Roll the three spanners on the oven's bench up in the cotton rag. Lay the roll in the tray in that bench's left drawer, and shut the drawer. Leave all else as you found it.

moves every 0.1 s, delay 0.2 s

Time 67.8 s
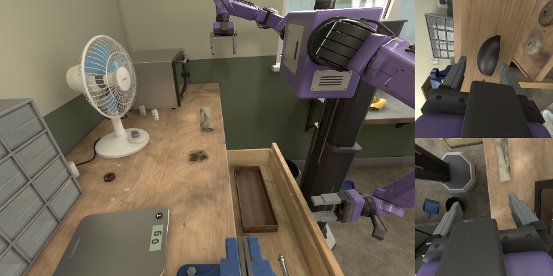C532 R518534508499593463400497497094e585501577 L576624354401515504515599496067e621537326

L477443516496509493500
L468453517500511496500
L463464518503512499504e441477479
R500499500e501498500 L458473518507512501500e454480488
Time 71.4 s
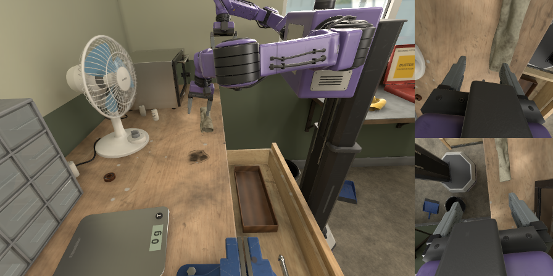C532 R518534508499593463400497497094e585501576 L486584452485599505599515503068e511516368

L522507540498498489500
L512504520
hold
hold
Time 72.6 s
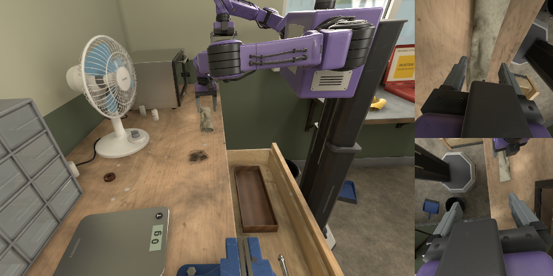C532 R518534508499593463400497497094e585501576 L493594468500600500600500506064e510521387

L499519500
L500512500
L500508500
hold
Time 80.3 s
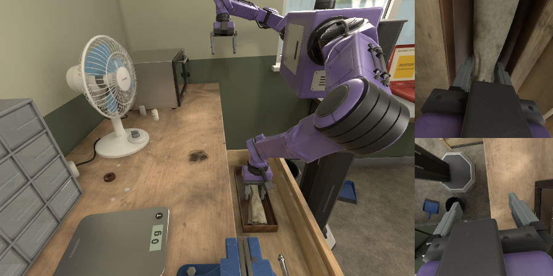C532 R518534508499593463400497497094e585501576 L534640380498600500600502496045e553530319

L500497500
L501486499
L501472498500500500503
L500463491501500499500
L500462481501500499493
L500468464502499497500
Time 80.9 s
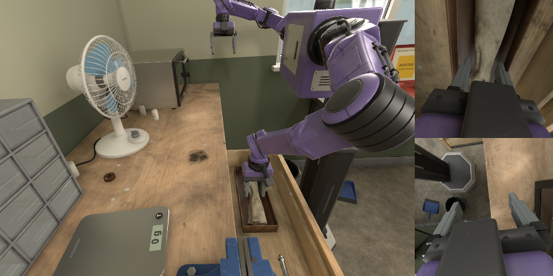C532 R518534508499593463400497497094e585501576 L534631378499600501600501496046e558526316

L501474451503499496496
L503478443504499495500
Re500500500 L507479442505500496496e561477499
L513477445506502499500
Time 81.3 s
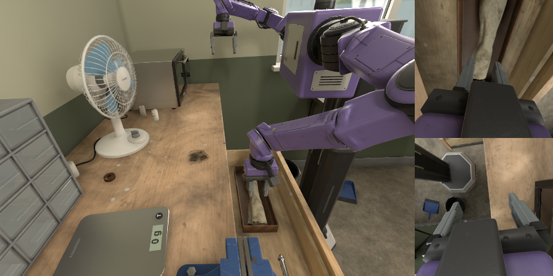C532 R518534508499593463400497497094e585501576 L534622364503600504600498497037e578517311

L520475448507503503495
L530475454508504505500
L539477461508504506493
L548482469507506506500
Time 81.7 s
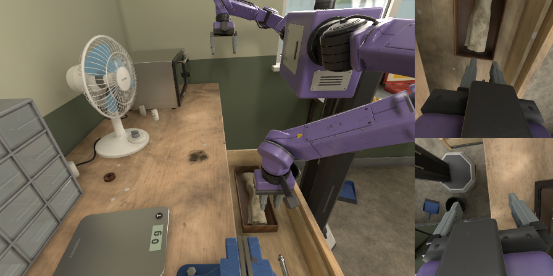C532 R518534508499593463400497497094e585501576 L540614345502599512600499494028e602509314

L554489475505507506494
L558495481503507505500e544472536
L559500485503507504493e529466531
L556508487501507504500e511467521
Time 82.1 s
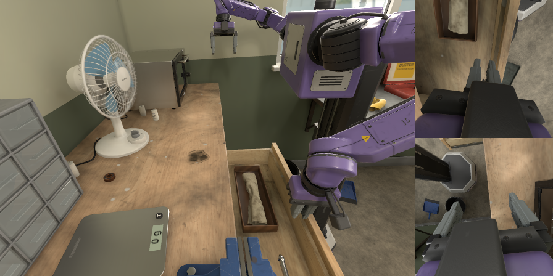C532 R518534508499593463400497497094e585501576 L558609335496598519599507486015e624500326

L548520487500506505494e497476507
L527536489496504504500e474491483
L506546493493502503500e461509468
L494536497e467514472
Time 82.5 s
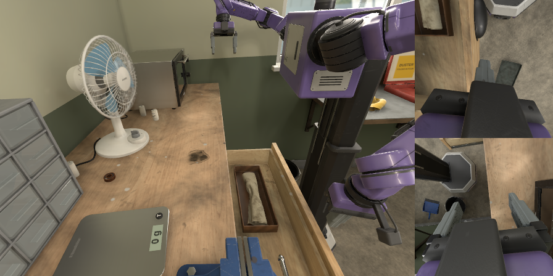C532 R518534508498593463400497497094e585501576 L575617330491598519597513479000e624491329

L493519500
hold
hold
L501499501
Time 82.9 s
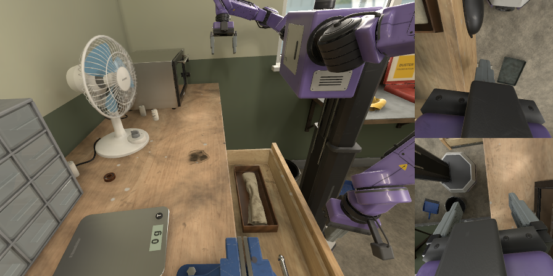C532 R518534508499593463400497497094e585501577 L573625330490598515597513478000e615495322

L499500500
L490501499500500502500
L480501500499500505500
L472501500499500508500
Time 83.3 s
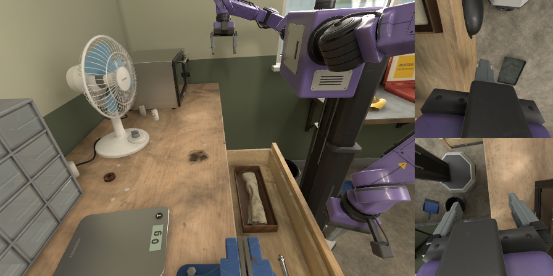C532 R518534508499593463400497497094e585501577 L572625330490598515597513478000e615495322

L468502501499500510500
L459503501500500515500
L452505501500500519500
L447506501500500522500
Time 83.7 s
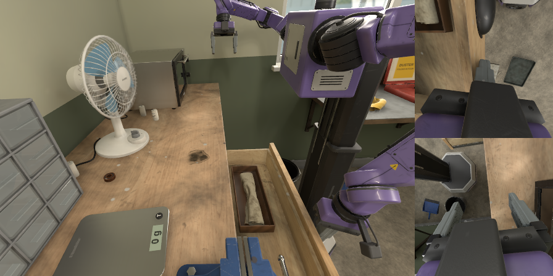C532 R518534508498593463400497496094e585501576 L563625330479597514595524479000e615499321

L447506500499500524500
L451506499500501524500e467512483
L456505499501501523500e451506479
L461505500503501523500e448508480
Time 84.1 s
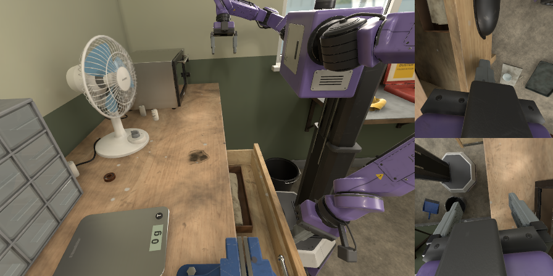C532 R518534508498593463400497497094e585501577 L545627330452587514584550479000e612507318

L464504501505500523500
L466504501506501523500
L468504501507501523500
L468504501506501523500
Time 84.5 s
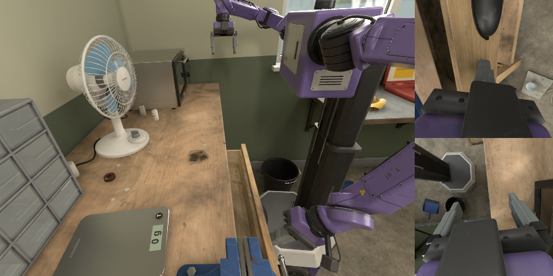C532 R518534508499593463400497497094e585501577 L532629331431570519567572481000e596511312

L468505501506501522500
L466504500505501522500e419531505
L465503498505501520500e412534514
L462504499504500515500e431529517
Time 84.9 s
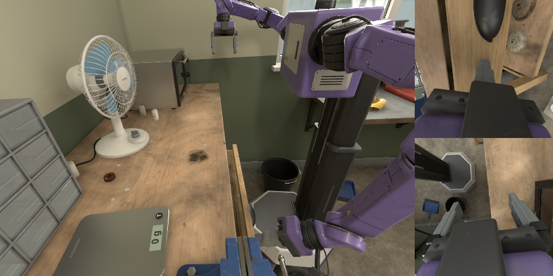C532 R518534508498593463400497497094e585501577 L522630331415546525544589487000e576521312

L459505500503500509500
L458506501
L460506501501500502500
L468504500
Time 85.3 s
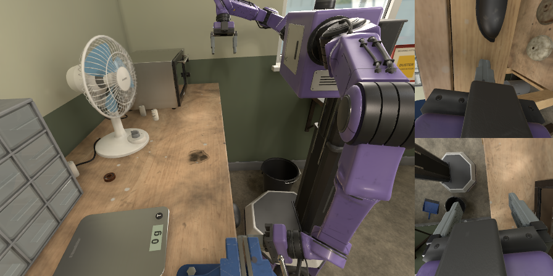C532 R518534508498593463400497497094e585501576 L509630332409531528530595491000e557529317

L477502500
L484501500
L488500500
L493500499
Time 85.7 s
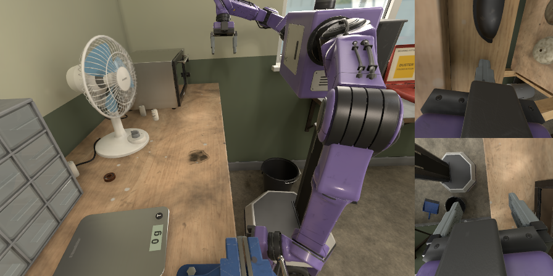C532 R518534508499593463400497497094e585501577 L499631332409530528529595492000e552531319

hold
hold
hold
hold
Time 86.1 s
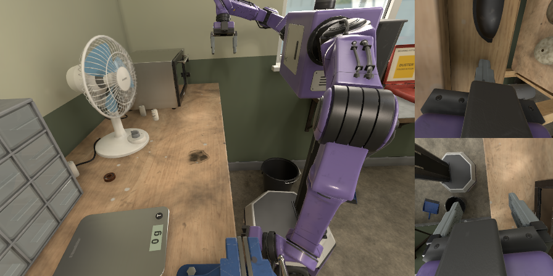C532 R518534508499593463400497497094e585501577 L498631332409531528529595492000e551531320

hold
L501500500
hold
hold
hold
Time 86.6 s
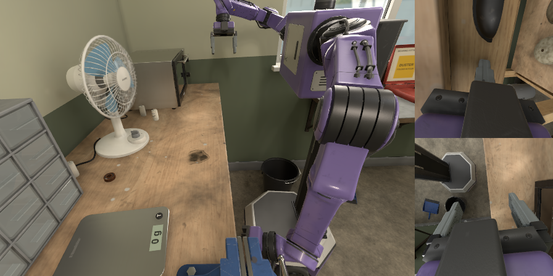C532 R518534508499593463400497497094e585501576 L498631332409531527529595492000e552531320

L520499502500500500514
L539498503500500500523
L554497503
L556496503500500500526
L556495503500500499500
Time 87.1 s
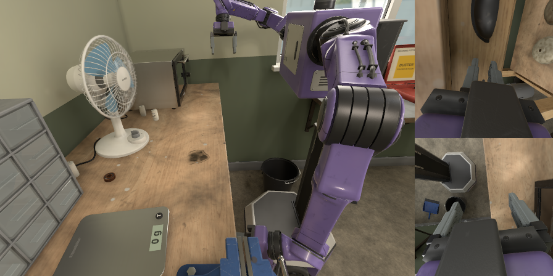C532 R518534508499593463400497497094e585501576 L506631332409531527530595491023e556530318

L555494504499500498526
L555493504499500498500
L553492503499500498500
L537494502
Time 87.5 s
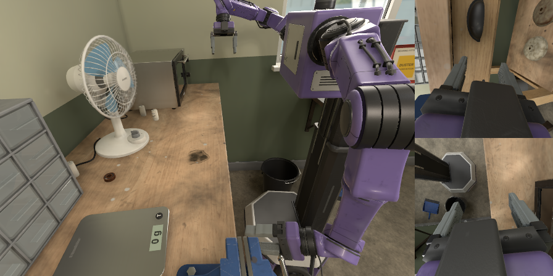C532 R518534508499593463400497497094e585501576 L526629333409533527531594491076e563528315

L518497501
hold
hold
hold
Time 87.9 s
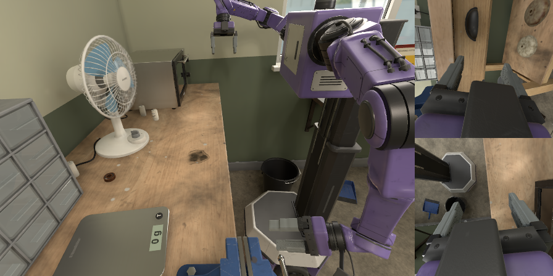C532 R518534508499593463400497497094e585501576 L538627333410534526533594490076e565528314

hold
hold
hold
hold
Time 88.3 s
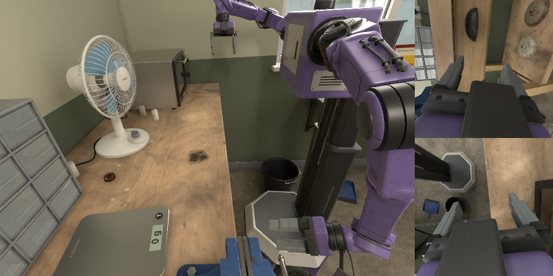C532 R518534508499593463400497497094e585501576 L538627333410534526533594490076e565528314

hold
hold
hold
hold
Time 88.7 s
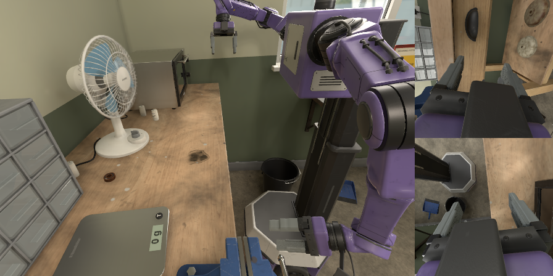C532 R518534508499593463400497497094e585501576 L537627333410534526533594490076e565528314

hold
hold
hold
hold
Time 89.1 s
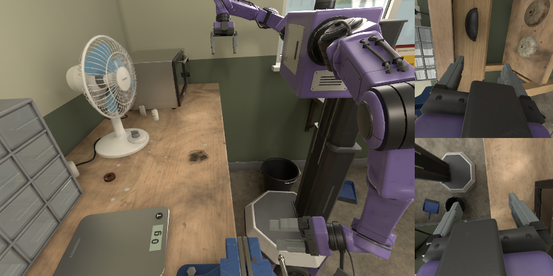C532 R518534508499593463400497497094e585501576 L538627333410534526533594490076e565528314

done
